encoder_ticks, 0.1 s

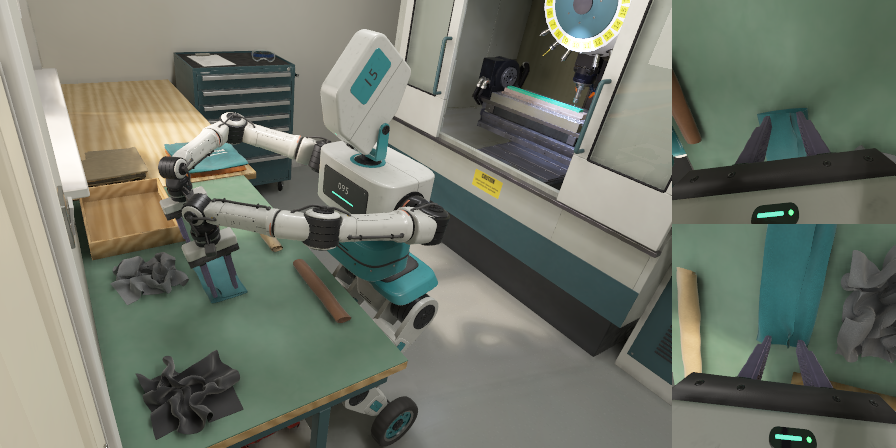R joints 107 44 -110 83 -69 93 -48, 478 -274 36, -20 2 -98, 97 -10 -20, 47. L joints 99 -6 -102 46 114 -95 -44, 502 -31 34, -20 2 -98, 97 -10 -20, 47. Torso joints 228. Base. Camera 878 895 837, -54 -67 -51, -81 58 8
3265,2547,802,2992,1264,3103,1500,47,3175,1974,890,2575,3342,964,1546,47,228,0,0,2048

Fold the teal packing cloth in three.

3275,2554,798,3008,1253,3087,1507,53,3184,1983,890,2598,3332,981,1557,53,228,0,0,2048
